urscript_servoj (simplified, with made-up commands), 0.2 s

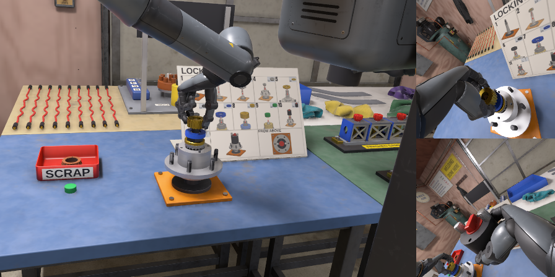R joints -67 62 12 125 12 30 114, 349 -352 345, 41 88 -26, 91 -42 0, 77, tips 10 1 123, 28 93 125, 6 95 125, -17 95 121. L joints 69 39 -104 116 26 -82 126, 479 20 191, 0 0 -100, -96 -27 0, 37, tips 17 -19 123, 26 -73 125, 6 -73 124, -14 -42 56. Torso joints 907. Base. Camera -294 539 505, 76 -55 -36, -56 -83 8
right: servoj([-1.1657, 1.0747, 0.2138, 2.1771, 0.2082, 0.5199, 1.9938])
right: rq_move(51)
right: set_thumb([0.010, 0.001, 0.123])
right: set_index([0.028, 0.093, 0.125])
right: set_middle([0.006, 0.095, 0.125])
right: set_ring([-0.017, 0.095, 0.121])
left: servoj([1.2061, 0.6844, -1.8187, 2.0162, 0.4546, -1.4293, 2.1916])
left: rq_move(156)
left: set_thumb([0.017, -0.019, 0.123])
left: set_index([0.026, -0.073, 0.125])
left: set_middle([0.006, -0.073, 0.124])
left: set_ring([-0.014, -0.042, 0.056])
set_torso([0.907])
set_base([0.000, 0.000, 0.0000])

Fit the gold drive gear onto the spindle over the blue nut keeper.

right: servoj([-1.1752, 1.0722, 0.2214, 2.1836, 0.2063, 0.5209, 1.9946])
right: rq_move(91)
right: set_thumb([0.018, 0.043, 0.118])
right: set_index([0.027, 0.069, 0.124])
right: set_middle([0.005, 0.082, 0.124])
right: set_ring([-0.016, 0.089, 0.121])
left: servoj([1.1926, 0.6790, -1.8263, 2.0034, 0.4371, -1.4214, 2.1975])
left: rq_move(195)
left: set_thumb([0.019, -0.037, 0.120])
left: set_index([0.025, -0.063, 0.123])
left: set_middle([0.006, -0.063, 0.121])
left: set_ring([-0.013, -0.042, 0.056])
set_base([0.000, 0.000, 0.0002])
